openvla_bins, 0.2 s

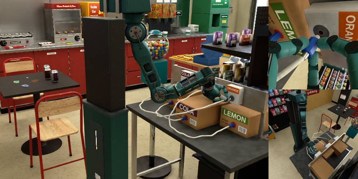R 519 51 1590, 81 38 45, 59 -53 -61, 16, tips 0 -17 151, 13 8 149, -15 9 150. Base. Camera 739, 0 -95 -31

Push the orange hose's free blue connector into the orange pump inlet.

133 127 131 126 127 128 39 128 128 128 128 128 128 128 128 128 128 128 128
